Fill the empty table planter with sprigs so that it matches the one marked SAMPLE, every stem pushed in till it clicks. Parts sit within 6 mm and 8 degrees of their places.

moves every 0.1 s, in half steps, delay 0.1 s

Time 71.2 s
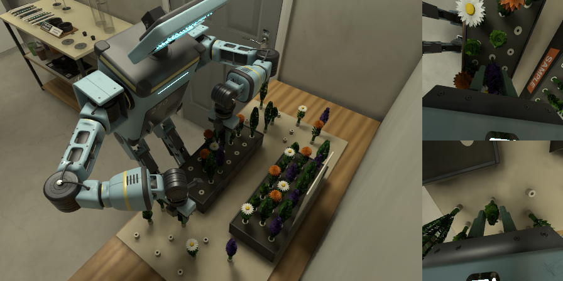C548 R474733366500600500579500439032e397676358 L512711441500600500579500439032e557665503

L500512500
R500498500 L500522500
R500488500 L500524500
R500476500 L500520500
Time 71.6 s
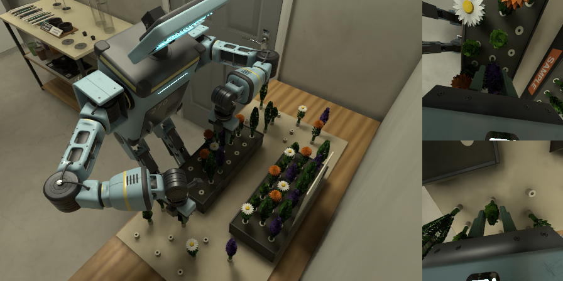C548 R474733366500600500579500439032e397676358 L512714441500600500579500439033e557666503

R500460500
R501448502 L500512500500500500516
R503446510 L500510500
R504448528e509480498 L500506500
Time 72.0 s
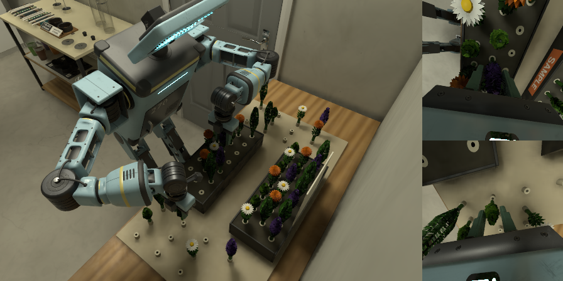C548 R473724366500600500579500439032e397673357 L511716441500600500579500439048e557667503

R503450553e516476498 L500492500
R503452576 L498488501
R505466592 L500488500
R510478595501500502500 L501484502
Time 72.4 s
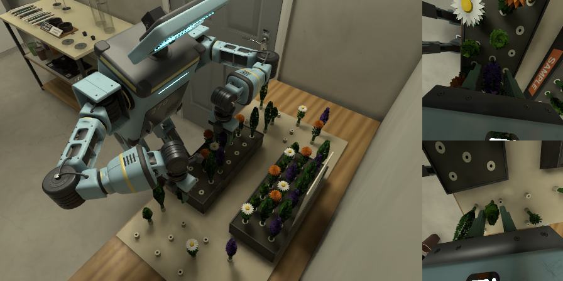C548 R474713379501600500579499439032e400669357 L511715441500600500579500439051e557667503

R511486600 L506470508
R513488599 L513452517
R511490600e572486508 L530440532
R510494595 L550436542
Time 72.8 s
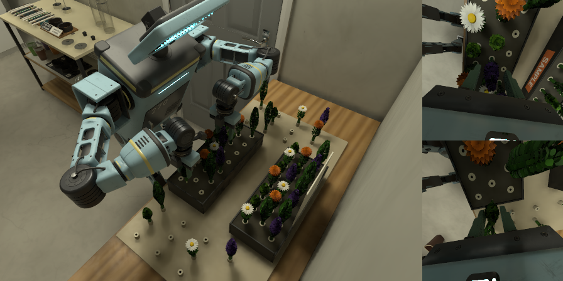C548 R477711400500600500579500439032e412668357 L513707444500600500579500439051e558664505

R509500584 L569438543e521464567
R507508568 L578446539501500502509e516452571
R506514544500500500500 L584458537e512460569
R503516523 L587466541
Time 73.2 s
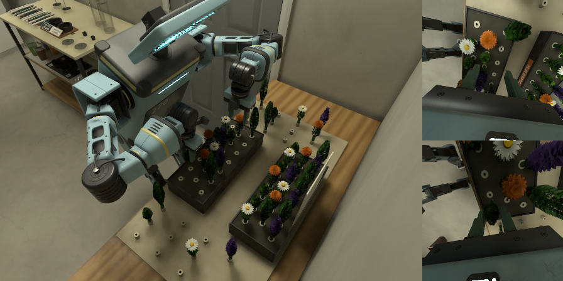C548 R479711417500600500579500439033e427666360 L528695452500600500579500439060e562656518

R500510510 L583484552
L578502561
R500500500500500500497 L570524568
L562540568e503522583
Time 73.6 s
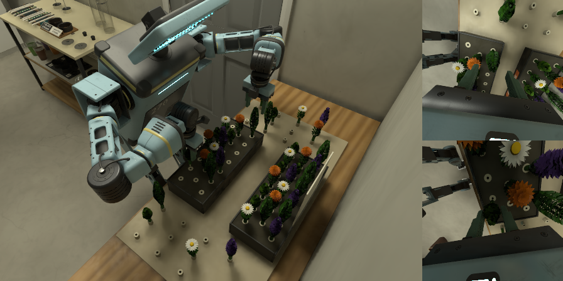C548 R479713419500600500579500439037e430667360 L546692464499600500579500439060e565656534

L556558563
R502500499500500500506 L553568555
L547578552
R500500500500500500506 L542576548
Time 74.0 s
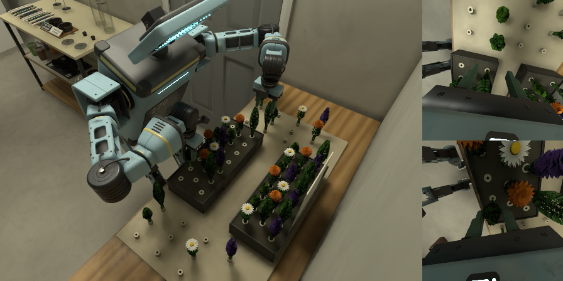C548 R479713419500600500579500439040e430667360 L558705477500600500579500439060e565662551

L532570541
L523560530
R500500500500500500506 L513546517
L507532510
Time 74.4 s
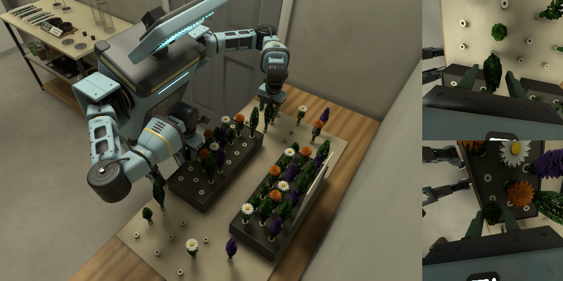C548 R479713419500600500579500439040e430667360 L564719485500600500579500439060e563669561

L501516502
hold
L500500500
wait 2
R502508499500500500507 L502500499500500500471
